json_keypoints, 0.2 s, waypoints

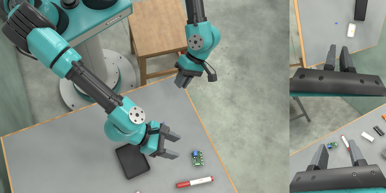R 847 -82 201, 68 57 -46, 71 -68 19, 50. L 665 102 142, 18 -63 -75, -32 -76 56, 13. Camera 1000 -296 1147, -34 23 -91, 59 81 -1
{"right": {"points": [765.8, -150.3, 256.5, 822.0, -57.5, 194.2, 871.7, -105.6, 207.3]}, "left": {"points": [643.2, 177.4, 232.5, 660.0, 88.9, 151.4, 670.7, 114.4, 132.8]}}

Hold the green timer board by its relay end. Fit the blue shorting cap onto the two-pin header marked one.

{"right": {"points": [793.4, -125.9, 223.5, 840.2, -27.4, 162.3, 893.6, -72.2, 171.5]}, "left": {"points": [668.4, 147.1, 212.0, 673.8, 62.9, 125.1, 695.2, 84.7, 111.7]}}
